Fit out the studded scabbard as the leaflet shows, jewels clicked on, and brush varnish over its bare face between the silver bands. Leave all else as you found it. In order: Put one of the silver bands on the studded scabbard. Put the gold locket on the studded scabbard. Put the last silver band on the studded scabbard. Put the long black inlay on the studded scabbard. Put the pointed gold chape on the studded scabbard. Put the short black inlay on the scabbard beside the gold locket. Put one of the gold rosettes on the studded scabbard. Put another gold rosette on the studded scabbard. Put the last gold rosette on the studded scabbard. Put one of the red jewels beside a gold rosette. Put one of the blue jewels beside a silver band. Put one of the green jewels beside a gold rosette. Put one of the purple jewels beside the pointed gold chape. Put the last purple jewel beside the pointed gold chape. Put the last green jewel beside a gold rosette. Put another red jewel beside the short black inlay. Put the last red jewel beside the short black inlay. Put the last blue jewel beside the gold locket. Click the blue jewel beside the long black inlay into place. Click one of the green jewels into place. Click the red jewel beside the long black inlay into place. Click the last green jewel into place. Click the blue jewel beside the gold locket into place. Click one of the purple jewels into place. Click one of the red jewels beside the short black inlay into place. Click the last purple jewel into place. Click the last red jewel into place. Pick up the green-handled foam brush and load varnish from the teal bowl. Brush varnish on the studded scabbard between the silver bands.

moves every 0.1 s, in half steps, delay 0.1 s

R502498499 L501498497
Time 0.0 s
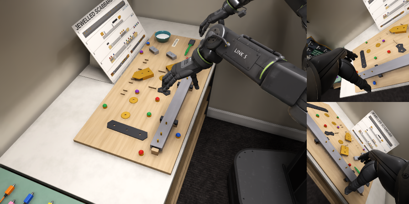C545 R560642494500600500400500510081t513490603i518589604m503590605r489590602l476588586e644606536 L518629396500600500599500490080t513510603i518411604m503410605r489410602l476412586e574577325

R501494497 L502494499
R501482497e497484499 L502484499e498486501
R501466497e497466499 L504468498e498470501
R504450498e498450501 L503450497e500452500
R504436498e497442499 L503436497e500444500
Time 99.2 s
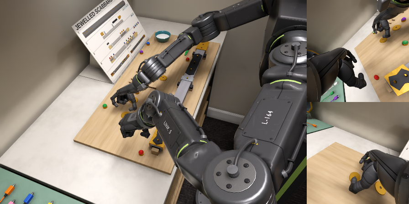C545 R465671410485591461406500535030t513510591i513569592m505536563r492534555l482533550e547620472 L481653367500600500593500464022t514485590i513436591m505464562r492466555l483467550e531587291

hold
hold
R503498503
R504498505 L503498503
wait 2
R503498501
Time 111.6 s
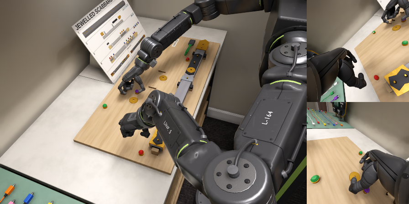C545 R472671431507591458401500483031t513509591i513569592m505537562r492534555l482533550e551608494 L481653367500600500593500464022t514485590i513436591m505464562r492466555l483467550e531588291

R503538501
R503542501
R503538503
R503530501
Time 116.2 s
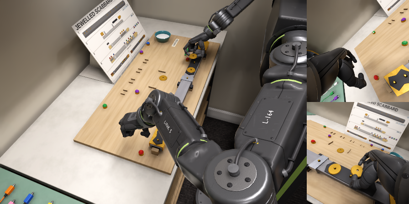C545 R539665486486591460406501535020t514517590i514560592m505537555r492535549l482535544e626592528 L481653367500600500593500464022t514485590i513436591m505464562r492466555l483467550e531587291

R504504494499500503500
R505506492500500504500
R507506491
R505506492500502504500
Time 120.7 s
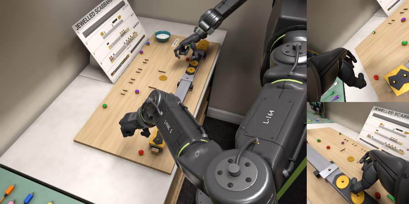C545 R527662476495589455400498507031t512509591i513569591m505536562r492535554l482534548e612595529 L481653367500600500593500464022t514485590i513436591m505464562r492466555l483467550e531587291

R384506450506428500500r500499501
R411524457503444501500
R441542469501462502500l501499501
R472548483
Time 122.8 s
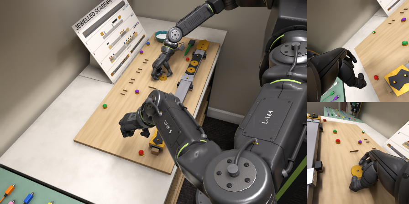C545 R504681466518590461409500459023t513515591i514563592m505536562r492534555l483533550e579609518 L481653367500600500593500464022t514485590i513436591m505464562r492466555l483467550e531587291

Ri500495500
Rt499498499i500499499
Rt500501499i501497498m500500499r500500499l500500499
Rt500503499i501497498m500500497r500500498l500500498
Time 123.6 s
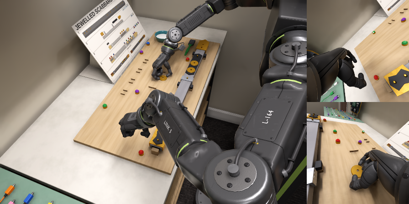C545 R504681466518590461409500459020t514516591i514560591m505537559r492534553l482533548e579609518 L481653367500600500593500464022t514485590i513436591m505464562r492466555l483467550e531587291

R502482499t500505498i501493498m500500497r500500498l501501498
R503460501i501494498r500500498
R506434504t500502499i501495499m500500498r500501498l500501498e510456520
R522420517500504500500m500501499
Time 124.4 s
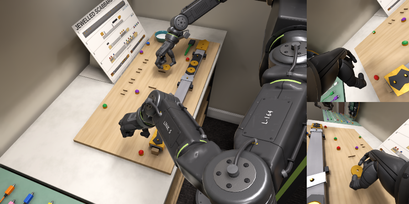C545 R510667471516591461407500462020t514516591i514560592m505537555r492535549l482534544e587599524 L481653367500600500593500464022t514485590i513436591m505464562r492466555l483467550e531587291

R602496581499518498500t500506498m500500498r500501499
R602500581499518498500i501491497r500501499
R601500579499518498500
R593500574499516498500
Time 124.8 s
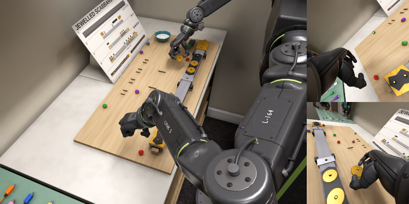C545 R526665484512591460404500472020t514516591i514560592m505538553r492536548l482535543e607595529 L481653367500600500593500464022t514485590i513436591m505464562r492466555l483467550e531587291

R582500563499514498500
R564500550501510497500
R546500536501508497500
R529498521t500504498i501494498
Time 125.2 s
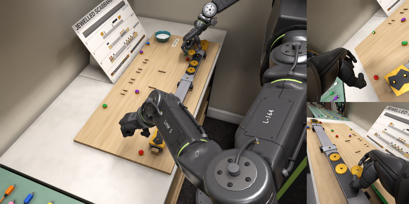C545 R539665495509591458402501481020t514516591i514560592m505537553r492536547l482535543e622590529 L481653367500600500593500464022t514485590i513436591m505464562r492466555l483467550e531587291

Rt500502499i501496499m500500501
R508500503m500500502r500499501l500499501
R503500501t499502499
Rm500500502r500499502
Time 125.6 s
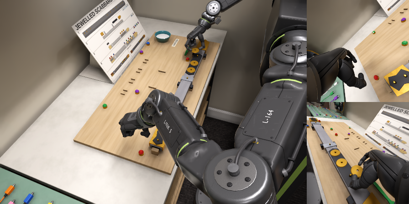C545 R543665498509591459401502483020t514516591i514560592m505537554r492536548l482535544e626589528 L481653367500600500593500464022t514485590i513436591m505464562r492466555l483467550e531587291

hold
hold
R503502497498502501500
R506504493499502503500
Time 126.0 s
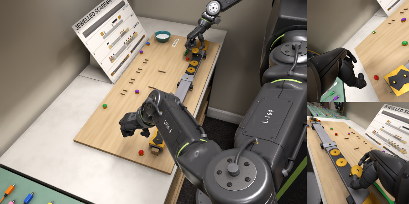C545 R543665498509591459402502483020t514517591i514560592m505537555r492535549l482534544e626589528 L481653367500600500593500464022t514485590i513436591m505464562r492466555l483467550e531587291

R508506493497502503500
R510506492
R508506493497500503500
R508506493497500503500
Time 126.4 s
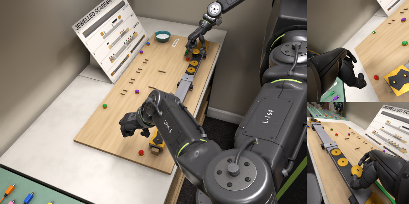C545 R544666497507590457401500484020t514517591i514560592m505537555r492535549l482534544e626589528 L481653367500600500593500464022t514485590i513436591m505464562r492466555l483467550e531587291

R508506493498500505500
R508506493
R510506492497502503500
R508506493497502503500
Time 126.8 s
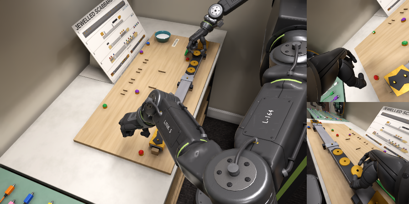C545 R545668496505590456401498484020t514517591i514560592m505537556r492535549l482534544e627589528 L481653367500600500593500464022t514485590i513436591m505464562r492466555l483467550e531587291

R506506493
R505508496
R503508497
R502508499
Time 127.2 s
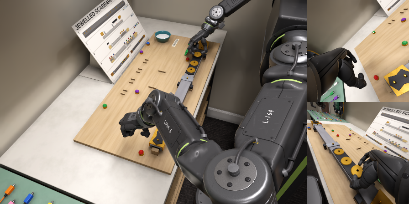C545 R546669495504589455401496485020t514517591i514560592m505537556r492535549l482534544e627590528 L481653367500600500593500464022t514485590i513436591m505464562r492466555l483467550e531587291

R502508499
R502510499
R502510499
R502510499
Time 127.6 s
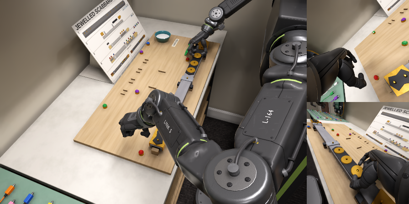C545 R546671495504589455401496485020t514517591i514560592m505537556r492535549l482534544e627590528 L481653367500600500593500464022t514485590i513436591m505464562r492466555l483467550e531587291

R502508499
hold
hold
hold
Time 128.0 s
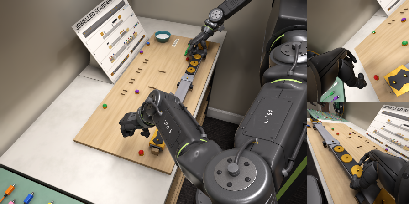C545 R546672495504589455401496485020t514517591i514560592m505537556r492535549l482534544e626591528 L481653367500600500593500464022t514485590i513436591m505464562r492466555l483467550e531587291

Rt500501499i500496499l500500501
R500500500i500499500l500500501
Rt500499500i500501500l500500499
Rt500498500i500502500l500500499
Rt500497500i500503500
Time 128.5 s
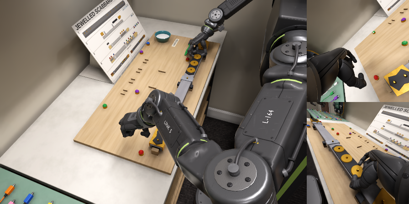C545 R546672495504589455401496485021t514516591i514561592m505537556r492535550l481534544e626591528 L481653367500600500593500464022t514485590i513436591m505464562r492466555l483467550e531587291

R502498499t500497500i500503500
R502486499t498495500i499507499m500500502r500500502l500500501
R502470499t498495500m500499504r500499504
R501446497t499497500m500500505r500499504l501499505
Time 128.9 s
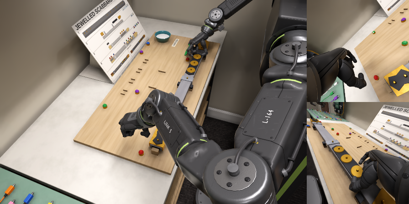C545 R546670495504589455401496485030t512510591i513568592m505537557r492535551l481534545e627590528 L481653367500600500593500464022t514485590i513436591m505464562r492466555l483467550e531587291

R501430497m500500504r500499503l501499504
R501434497m500500503r500500502
R502448499l500500501
R502470499r500500501l500500501
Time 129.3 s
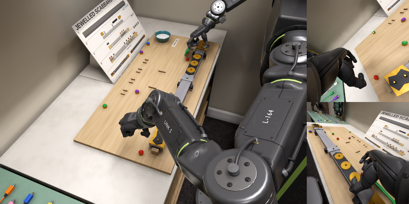C545 R546660495504589455401496485031t512509591i513569591m505537562r492534555l482533549e631587527 L481653367500600500593500464022t514485590i513436591m505464562r492466555l483467550e531587291

hold
hold
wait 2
Rt501499503i500503504m500500504
Rt502494509i501509511m499503518
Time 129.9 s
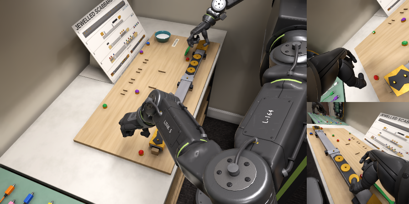C545 R546659495504589455401496485031t512509591i513569592m505537562r492534555l482533549e631586527 L481653367500600500593500464022t514485590i513436591m505464562r492466555l483467550e531587291

Rt501487512i504515512m499521535
Rt499483509i504514508m499541536
Rt500488504i505506503m501548523
Rt499493500i504503500m501531507
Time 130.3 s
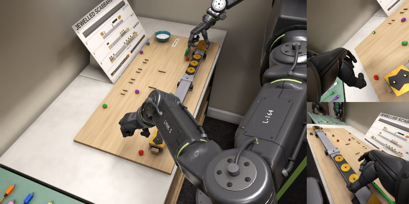C545 R546659495504589455401496485062t513496603i516586604m504555598r492534555l482533549e631586527 L481653367500600500593500464022t514485590i513436591m505464562r492466555l483467550e531587291

Rm501516500
Ri501504499
Rt500503501i500499500m500497500
R500498500503494501500t500508501i500493500m500489500
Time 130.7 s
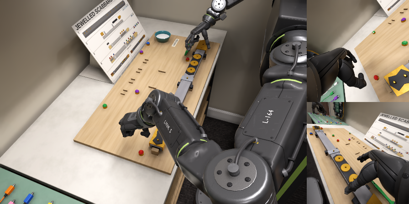C545 R546659495504589455401496485081t513490603i520587605m505589605r492534555l482533549e631586527 L481653367500600500593500464022t514485590i513436591m505464562r492466555l483467550e531587291

R496498501507486502500t500511501i500488500m500488500
R491498504514472503500t500512500i500489500m500488500
R484500504519458504500t500511500i500489500m500488500
R479500506524446506500t500511500i500488500m500488500
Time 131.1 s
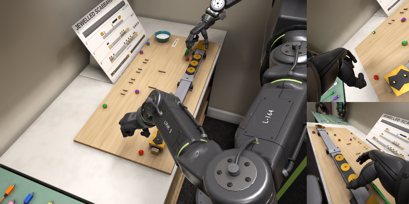C545 R545659495507591460403496475059t513503605i520574605m505574605r492534555l482533549e629587528 L481653367500600500593500464022t514485590i513436591m505464562r492466555l483467550e531587291

R478502509525438510500t500513500i500489500m500488500e444512511
R478500509527434513500t500511500i500495500m500495500
R478500509527432515500t500503500i500495500m500495500
R479500508526432518500t500503500m500498500
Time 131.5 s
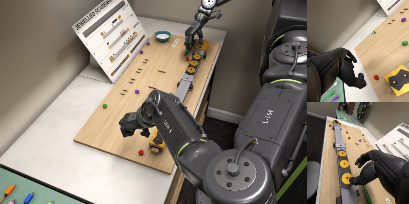C545 R542659497513596474415497447035t513515605i520563606m505562605r492534555l482533549e622589529 L481653367500600500593500464022t514485590i513436591m505464562r492466555l483467550e531588291

R480502510524434518500
R480504510521434522500t500508499i500496499m500496499r500500499l500500499
R480508510518438523500t500501500i500499500m500499500r500500501l500500501
R486524508514448518500t499500500i500501500r500500501
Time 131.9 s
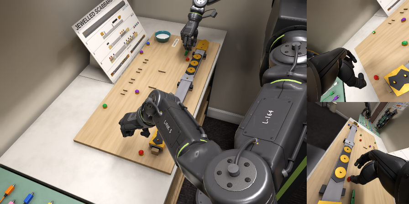C545 R538660499509599492442499418028t513519605i520559605m505559605r492534555l482533549e614591530 L481653367500600500593500464022t514485590i513436591m505464562r492466555l483467550e531588291

R491538505509462513500t500498500
R496542501m500501500
R500534500r500500499
R502520499501498502500
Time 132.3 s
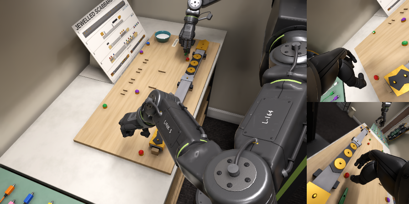C545 R535665501501600500464500407028t513519604i520560605m505559605r492534556l482533550e609594529 L481653367500600500593500464022t514485590i513436591m505464562r492466555l483467550e531587291

hold
hold
hold
R500510500
